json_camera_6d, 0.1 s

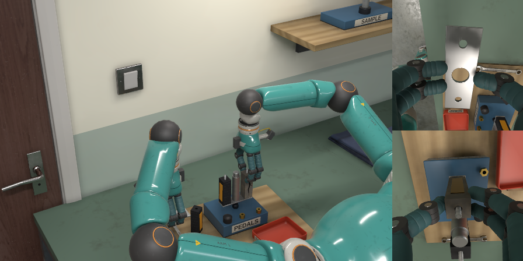R 149 128 1679, 2 88 48, 45 42 -79, 22, tips 0 -19 145, 12 20 146, -12 20 146. L -67 217 1417, 1 88 48, -44 -43 79, 27, tips 0 26 130, 12 -19 132, -12 -19 131. Base. Camera 1962, -1 -87 -49
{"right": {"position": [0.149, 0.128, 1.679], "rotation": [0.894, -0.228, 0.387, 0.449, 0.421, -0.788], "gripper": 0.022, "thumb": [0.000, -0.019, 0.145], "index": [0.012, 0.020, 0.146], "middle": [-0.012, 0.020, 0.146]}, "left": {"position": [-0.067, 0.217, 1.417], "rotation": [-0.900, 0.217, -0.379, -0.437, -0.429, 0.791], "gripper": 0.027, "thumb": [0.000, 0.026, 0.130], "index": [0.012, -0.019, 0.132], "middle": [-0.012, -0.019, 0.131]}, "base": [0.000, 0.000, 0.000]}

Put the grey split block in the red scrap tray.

{"right": {"position": [0.149, 0.124, 1.677], "rotation": [0.893, -0.228, 0.387, 0.449, 0.422, -0.788], "gripper": 0.007, "thumb": [0.000, 0.001, 0.136], "index": [0.012, 0.003, 0.140], "middle": [-0.012, 0.004, 0.141]}, "left": {"position": [-0.067, 0.217, 1.416], "rotation": [-0.900, 0.217, -0.379, -0.437, -0.430, 0.790], "gripper": 0.013, "thumb": [0.000, 0.017, 0.126], "index": [0.012, -0.012, 0.129], "middle": [-0.012, -0.013, 0.128]}, "base": [0.000, 0.000, 0.000]}
